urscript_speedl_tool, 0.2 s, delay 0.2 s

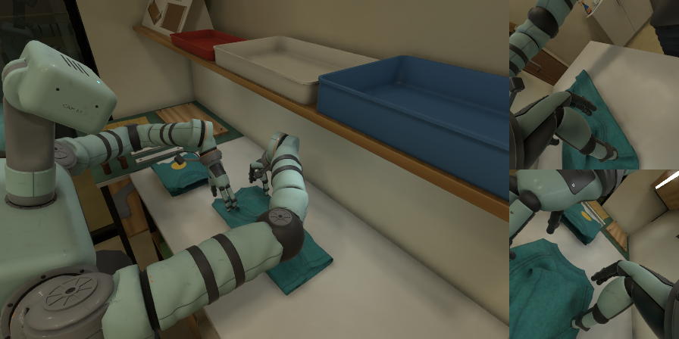R 7 555 709, 0 100 0, -53 0 85, 66, tips 13 0 105, 18 78 107, 4 79 105. L -100 557 642, 4 100 2, -62 1 78, 67, tips 13 1 105, 18 -78 106, 4 -78 105. Base. Camera 609, -1 57 82, 100 1 0

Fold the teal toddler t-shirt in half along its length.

speedl(in_tool([-0.001, 0.030, 0.003, -0.04, -0.04, 0.07]), a=5) # right
rq_move(59) # right
set_thumb([0.001, 0.012, 0.001]) # right
set_index([0.000, 0.000, 0.000]) # right
set_middle([0.000, -0.007, 0.000]) # right
speedl(in_tool([-0.003, 0.035, 0.000, 0.01, 0.04, -0.08]), a=5) # left
rq_move(80) # left
set_thumb([0.000, -0.007, -0.001]) # left
set_index([0.000, 0.024, 0.001]) # left
set_middle([0.000, 0.000, 0.000]) # left
set_base([0.000, 0.000, 0.00])
